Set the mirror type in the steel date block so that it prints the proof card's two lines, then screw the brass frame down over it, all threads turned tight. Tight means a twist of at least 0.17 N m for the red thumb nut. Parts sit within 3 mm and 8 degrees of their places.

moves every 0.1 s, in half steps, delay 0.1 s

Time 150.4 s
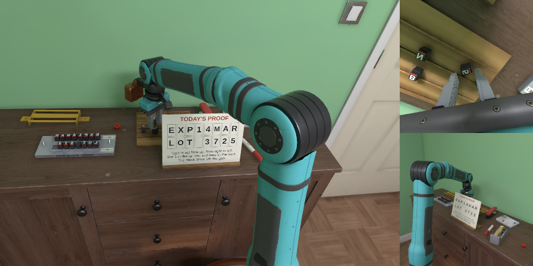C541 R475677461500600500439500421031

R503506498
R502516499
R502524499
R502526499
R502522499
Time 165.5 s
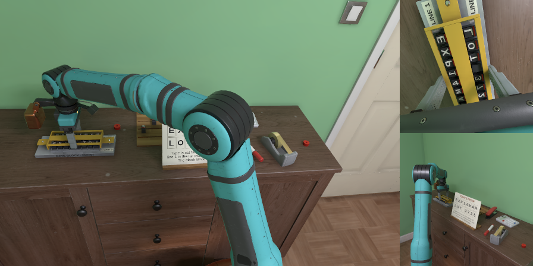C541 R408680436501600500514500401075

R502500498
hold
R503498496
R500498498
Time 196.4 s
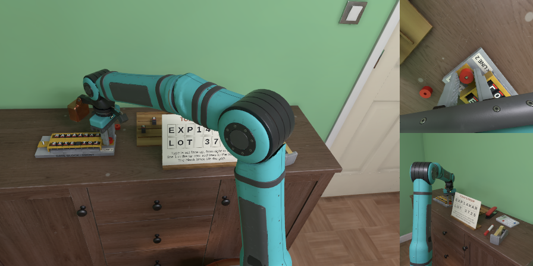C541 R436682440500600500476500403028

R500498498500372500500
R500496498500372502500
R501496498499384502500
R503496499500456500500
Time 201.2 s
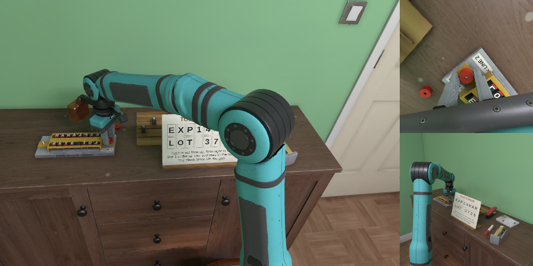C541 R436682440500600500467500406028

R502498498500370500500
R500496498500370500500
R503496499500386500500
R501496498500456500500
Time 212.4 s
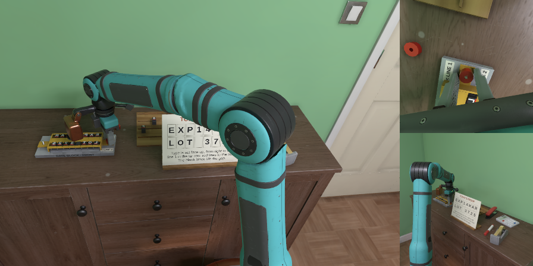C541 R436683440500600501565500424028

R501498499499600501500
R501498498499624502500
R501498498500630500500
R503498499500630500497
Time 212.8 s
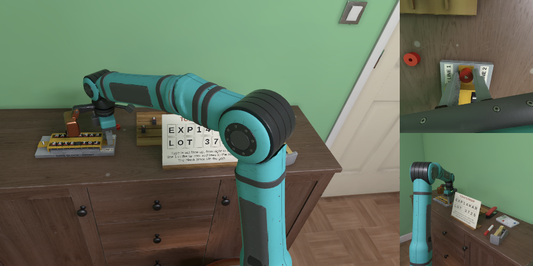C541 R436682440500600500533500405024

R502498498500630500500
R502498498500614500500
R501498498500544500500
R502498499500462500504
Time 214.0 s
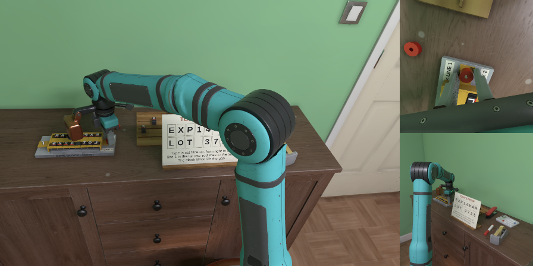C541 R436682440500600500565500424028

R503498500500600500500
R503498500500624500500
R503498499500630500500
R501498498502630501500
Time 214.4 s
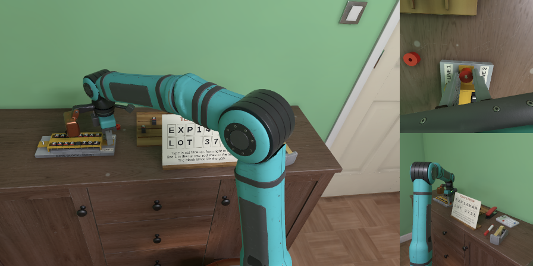C541 R436682440500600500533500406024

R500498498502630500500
R502498498502622500500
R501496498500586500500
R502496499500546500500
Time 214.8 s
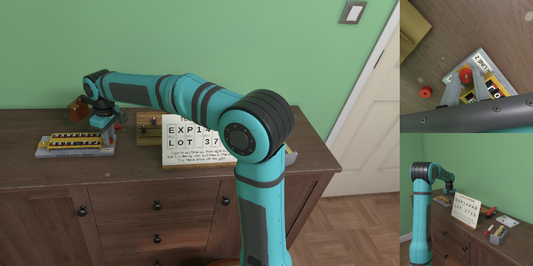C541 R436682440500600500467500406023

hold
hold
hold
R502496499501454502505
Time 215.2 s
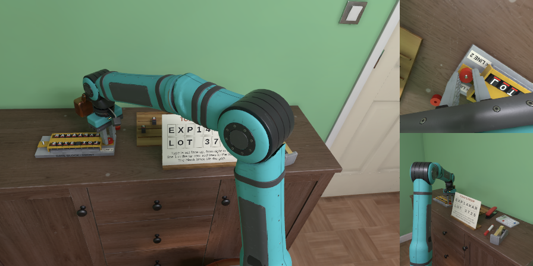C541 R436683440501600500441500420023

R502496499501410502500
R502498496500376500500
R501498497500368500500
R501498498500366500500
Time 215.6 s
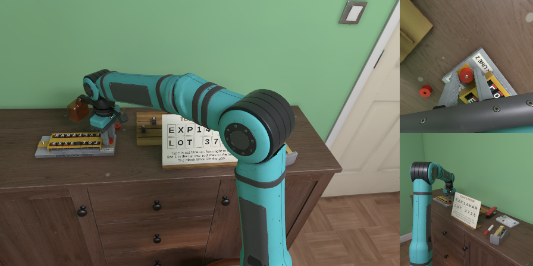C541 R436682440500600500477500403028

R502496500500380500500
R502496498500454500500
R503498499500540500494
R501498498500604500500
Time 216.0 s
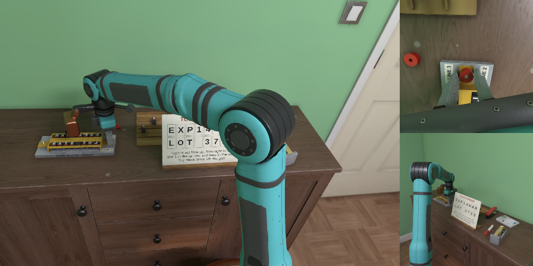C541 R436682440500600500541500409028

R501498498500630500500
R502498498500634500500
R502498498500620500497
R502498500500546502500
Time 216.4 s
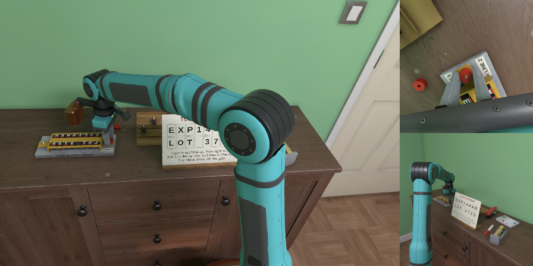C541 R436682440501600500477500403024

R502498499501460502504
R502498499500396500500
R501496497500372500500
R501496498500366500500
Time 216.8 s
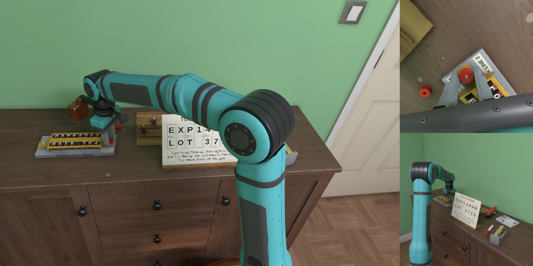C541 R436683440500600500477500403028

R502496498500380500500
R502496498500454500500
R501498498500540500494
R501498498500604500500
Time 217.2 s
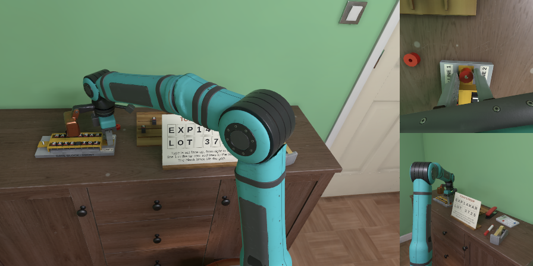C541 R436682440500600500543500409028

R501498498500628500500
R502498498500634500500
R502498498500628500500
R502498500500590502497
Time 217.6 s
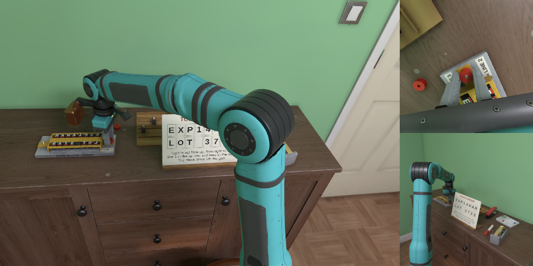C541 R436682440500600500487500401024

R502498499501548502500
hold
hold
hold
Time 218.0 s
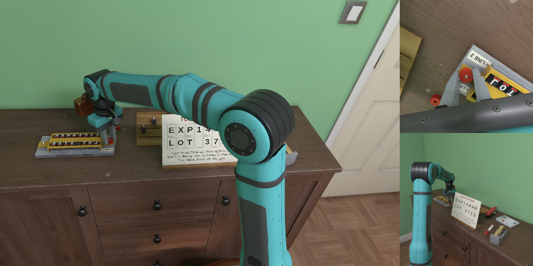C541 R436682440500600500441500419024

R502498499502500499504
hold
hold
hold
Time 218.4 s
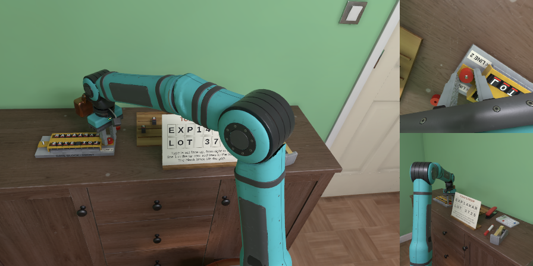C541 R436683440500600500441500419028

R500492497
R500478497
R502458499500496500500
R502432503500482500500
R503412508500462500512
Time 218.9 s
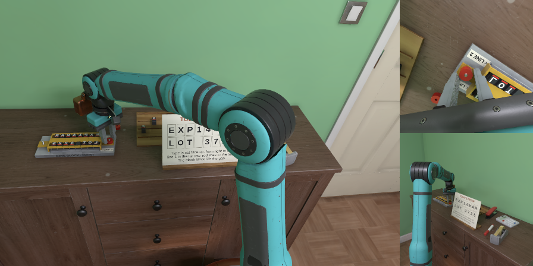C541 R436680440500600500441501419028

R502406520500442500500
R503414533500426500500
R503434552500418500500
R504454566500416500500
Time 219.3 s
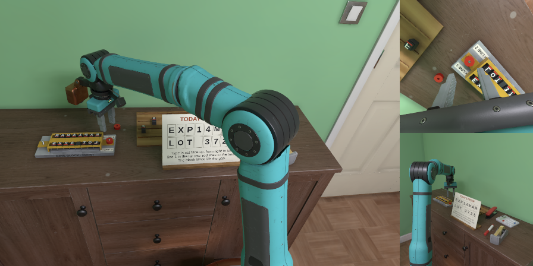C541 R436666443500600501467501406040

R504478577500416500500
R503500580500416500500
R503524572500416500500
R504544561500416500500
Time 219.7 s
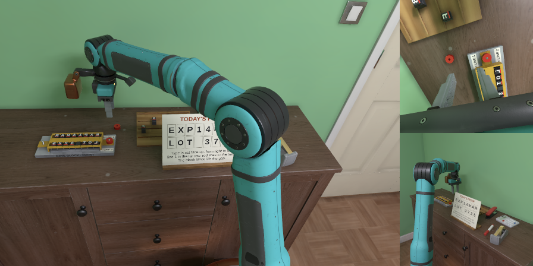C541 R436660455500600500517500401040

R504558547500418500500
R503566532500424500500
R502568520502434501500
R503566510502448501500
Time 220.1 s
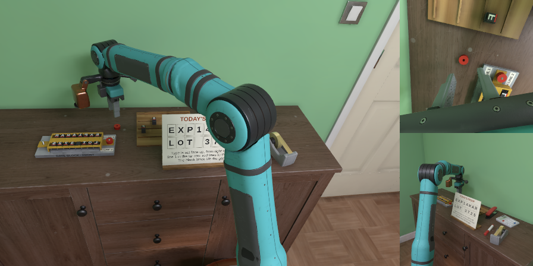C541 R436670465500600500561500421040

R502556504500466500500
R501542501
R502524499
hold
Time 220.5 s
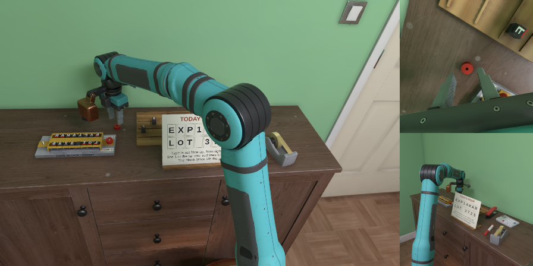C541 R436680466500600500579500438040

hold
hold
hold
R502502499
R503506498
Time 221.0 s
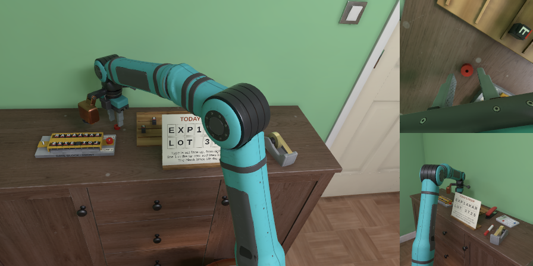C541 R436682466500600500579500438040

R503510498
R503510498
R503512498
R502512499
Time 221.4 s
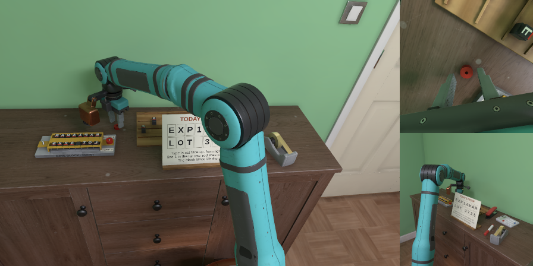C541 R436684466500600500579500438040

R502512499
R502510499
R502510499
R502508499
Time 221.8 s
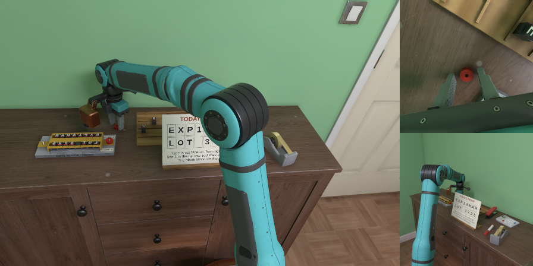C541 R436686466500600500579500438040

R502506499
hold
hold
R502496499500500500460
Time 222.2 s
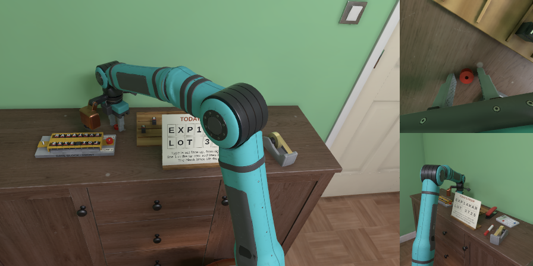C541 R436688466500600500579500438040

hold
hold
hold
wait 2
R503478498
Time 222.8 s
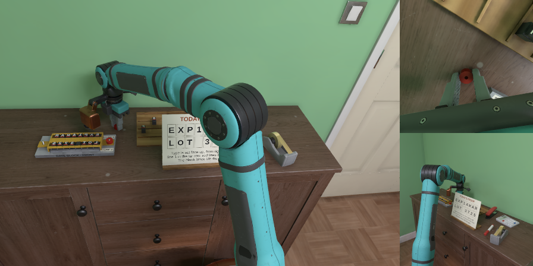C541 R436688466500600500579500438024

R500456497
R493420491
R479394483
R452384469
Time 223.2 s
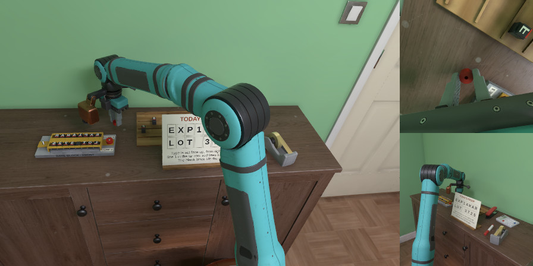C541 R436682466500600500579500438024

R426390451
R398416435
R382440425
R373464419
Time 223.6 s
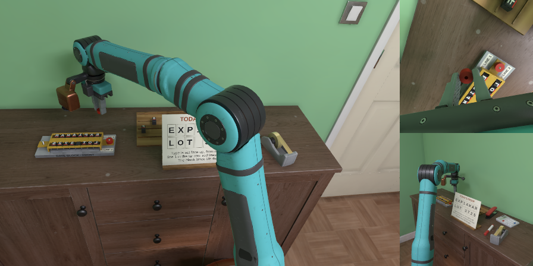C541 R422663458500600500579500438024

R369482417
R369496418501498502500
R370510416
R378530423
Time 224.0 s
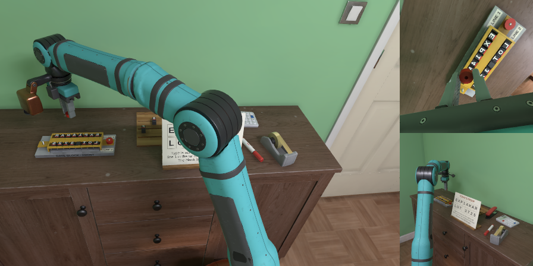C541 R400660444500600500579500438024

R392550430
R421566450
R450572468
R478562484
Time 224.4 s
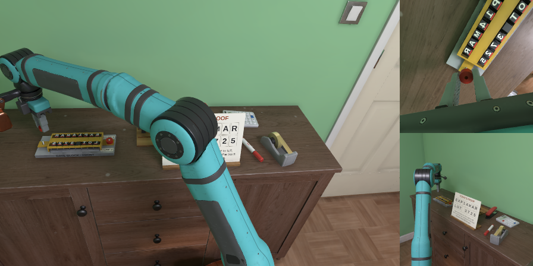C541 R382669433500600501579500439024

R491548492
R499526496
hold
hold
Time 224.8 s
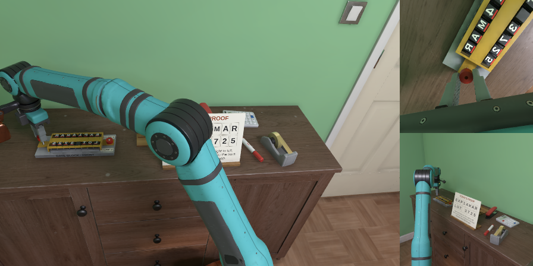C541 R380677432500600501579501439024

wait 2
R503500498
R503506498
R503510498
R502510499
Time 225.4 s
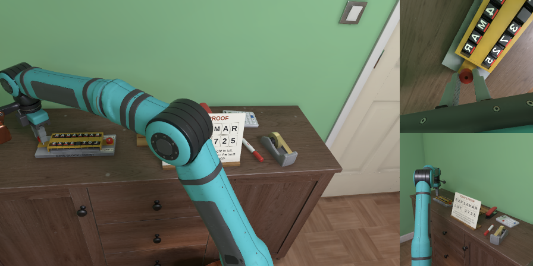C541 R380678432500600501579501439024

R502510499
R502510499
R502510499
R502510499
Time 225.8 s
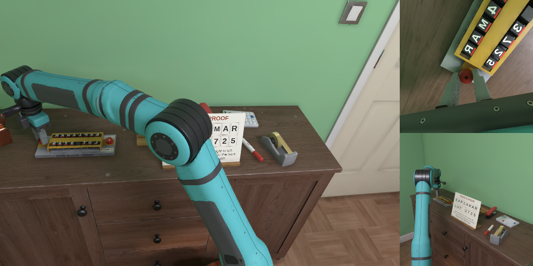C541 R380681432500600501579501439024

R502510499
R502508499
R502496499
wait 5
R500496497500544500507
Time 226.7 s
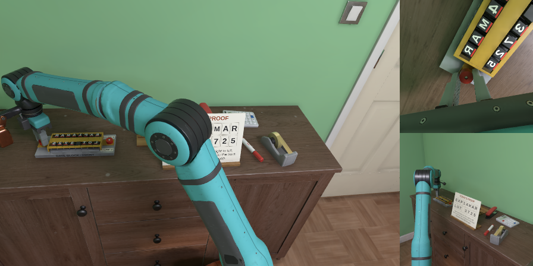C541 R380682432500600500579500439024

R500496497500586500500
R502496499500620500500
R501496498500628500500
R501496498500628500500
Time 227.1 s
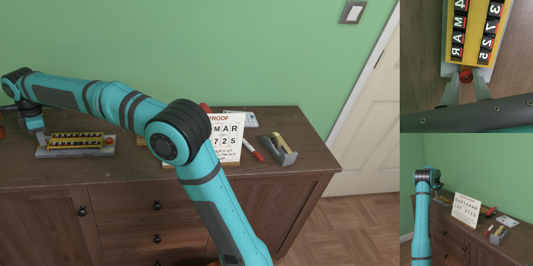C541 R380682432500600500541500409024

R501496498500628500500
R502496498500630502500
R502496498500622502510
R501496498500588502504
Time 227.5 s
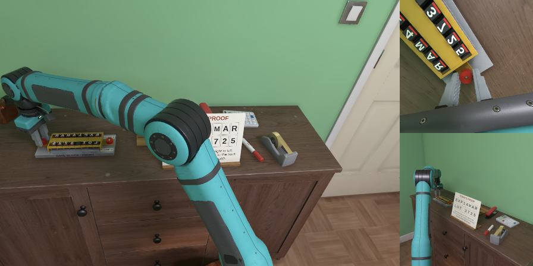C541 R380682432500600500466500406025

hold
R502500499
R502500499502494499500
R502500499502456499500
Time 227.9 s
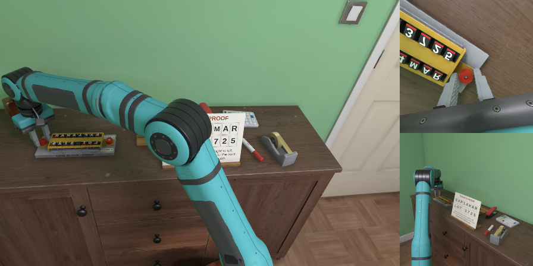C541 R380682432500600500441500420028

R502498499500416500500
R502498499500386500500
R502498499500374500500
R501498498500372500500
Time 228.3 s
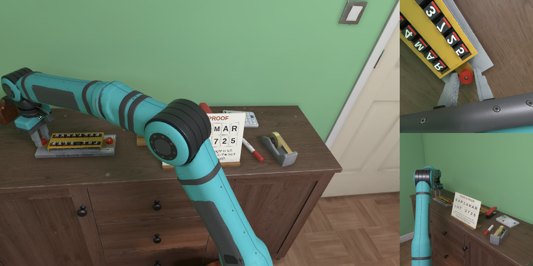C541 R380682432500600500485500401028

R502496498500370500500
R502496498500372500500
R503496499500386500500
R501496498500456500500
